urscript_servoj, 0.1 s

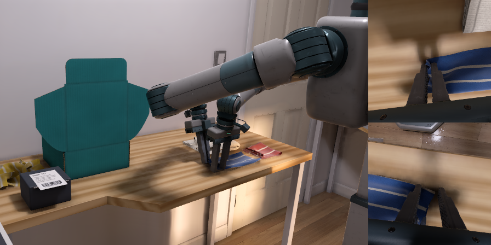R joints 72 -4 -105 101 -117 84 -68, 427 137 21, 11 -3 -99, 5 100 -2, 35. L joints 63 27 -84 93 -98 93 64, 510 119 19, -33 1 -95, -2 -100 0, 8. Torso joints 804. Base. Camera -411 1080 547, 71 -64 -27, -66 -75 6
servoj([1.2482, -0.0644, -1.8330, 1.7612, -2.0393, 1.4693, -1.1854]) # right
rq_move(184) # right
servoj([1.0933, 0.4758, -1.4609, 1.6193, -1.7062, 1.6273, 1.1162]) # left
rq_move(238) # left
set_torso([0.804])
set_base([0.000, 0.000, 0.0000])

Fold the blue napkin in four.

servoj([1.2359, -0.0656, -1.8459, 1.7459, -2.0562, 1.4571, -1.1862]) # right
servoj([1.0931, 0.4751, -1.4608, 1.6164, -1.7057, 1.6270, 1.1139]) # left
rq_move(246) # left
set_base([0.000, 0.000, 0.0005])
